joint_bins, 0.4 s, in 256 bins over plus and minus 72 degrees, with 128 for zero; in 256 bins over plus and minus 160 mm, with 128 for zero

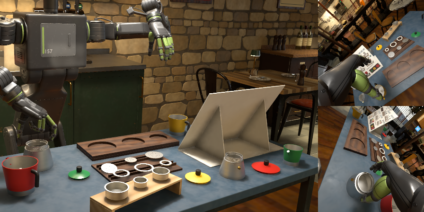R joints 74 61 -88 88 108 -49 -44, 509 -270 108, 0 0 -100, 50 87 0, 86, tips 15 -3 124, 24 97 126, 6 98 125, -10 40 66, -21 39 59. L joints 96 66 -69 117 80 -85 41, 461 263 352, -1 1 -100, -99 17 1, 96, tips 15 12 123, 21 -106 124, 4 -106 125, -13 -107 122, -28 -104 102. Torso joints 473. Base. Camera 1728 -745 567, -75 61 -26, 62 78 6

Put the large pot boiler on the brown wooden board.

124 127 128 127 126 132 127 227 128 128 128 128 128 128 128 128 128 128 128 128 128 128 128 128 128 128 128 128 128 128 255 128 128 128 128 128 128 128 128 128 128 128 128 128 128 128 128 128 128 128
